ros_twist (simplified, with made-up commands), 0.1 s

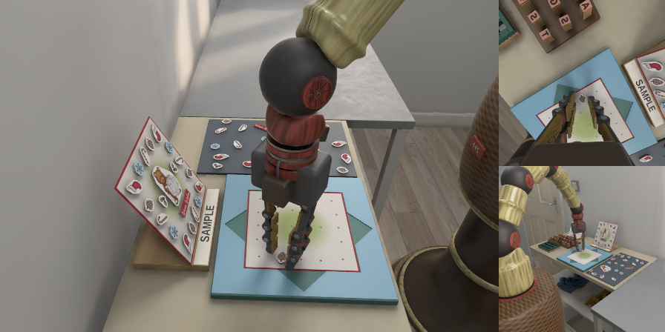R 630 340 44, -1 1 -100, 90 -44 -1, 27. Camera 655 709 495, 6 -78 -63, -100 -8 0

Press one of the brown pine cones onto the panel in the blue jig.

twist: {linear: {x: -0.040, y: 0.027, z: -0.020}, angular: {x: 0.00, y: 0.00, z: 0.00}}
gripper: {position: 0.027}
